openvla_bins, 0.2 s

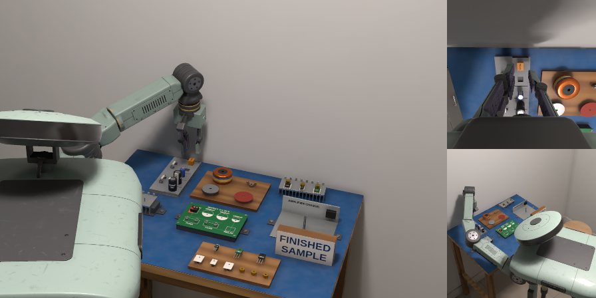R -96 -5 2240, 1 79 62, 95 19 -25, 27. Base. Camera 1157, 4 -88 -48

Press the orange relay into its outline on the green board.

127 128 133 129 128 128 57 128 128 128
